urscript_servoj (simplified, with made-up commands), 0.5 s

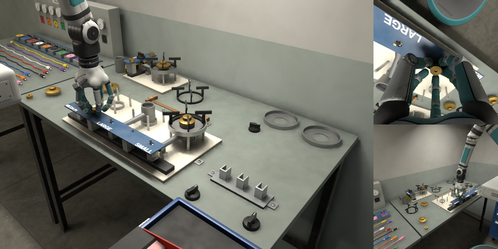R joints -6 33 131 0 16 -63, 433 39 84, 0 0 -100, 36 93 0, 33, tips 0 -24 146, 23 -8 146, 15 20 147, -15 20 147, -23 -8 147. Torso joints 787. Base. Camera -88 -809 589, 65 56 -51, 66 -75 0
servoj([-0.1022, 0.5840, 2.2828, 0.0014, 0.2763, -1.1000])
rq_move(201)
set_thumb([0.000, -0.024, 0.146])
set_index([0.023, -0.008, 0.146])
set_middle([0.015, 0.020, 0.147])
set_ring([-0.015, 0.020, 0.147])
set_little([-0.023, -0.008, 0.147])
set_torso([0.787])
set_base([0.000, 0.000, 0.0000])

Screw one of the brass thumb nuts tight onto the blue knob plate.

servoj([-0.1003, 0.5832, 2.2829, 0.0101, 0.2758, -2.1890])
set_middle([0.015, 0.020, 0.146])
set_ring([-0.015, 0.020, 0.146])
set_little([-0.024, -0.008, 0.146])
set_base([0.000, 0.000, 0.0001])
